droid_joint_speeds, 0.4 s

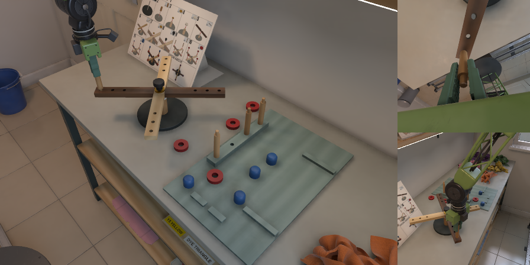R joints -18 26 125 0 28 15, 639 183 169, 0 0 -100, 4 -100 0, 16. Torso joints 666. Base. Camera 562 -791 773, 30 66 -69, 90 -43 -2

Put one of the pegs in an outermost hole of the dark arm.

[0.00, 0.01, 0.00, 0.00, -0.02, 0.00, 0.90, 0.000, 0.000, 0.000, 0.000]
